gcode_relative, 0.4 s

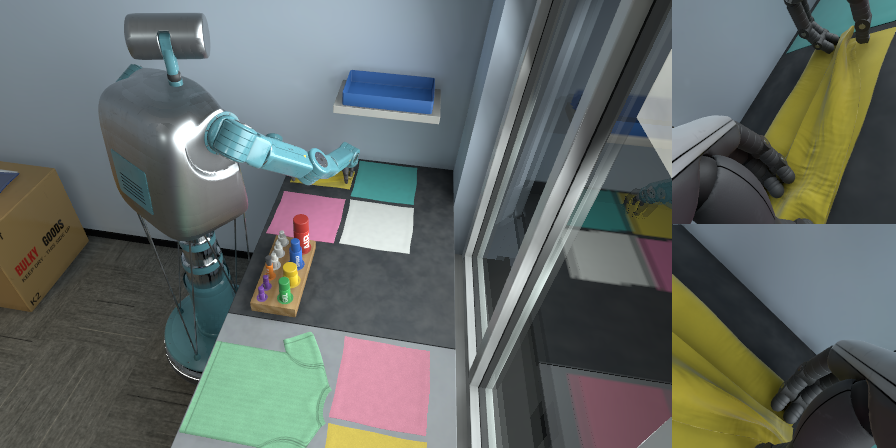R 629 -167 19, 3 1 -100, 86 51 3, 31, tips 15 24 124, 21 70 125, 4 69 125. L 500 -6 16, 0 0 -100, -100 0 0, 33, tips 15 -24 124, 21 -74 125, 4 -71 125. Base. Camera -591 -1135 1193, 56 47 -68, 66 -75 2

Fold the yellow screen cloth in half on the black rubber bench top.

T1 G91 G1 X-3.3 Y-1.2 Z-2.4 A0.0 B0.0 C0.0 S31.0
T2 G91 G1 X-8.8 Y1.0 Z-1.9 A0.0 B0.0 C0.0 S14.5
T2 M100 (thumb) 1.0 -16.9 -3.2
T2 M100 (index) 0.0 3.0 -0.8
T2 M100 (middle) 0.0 3.5 -1.0
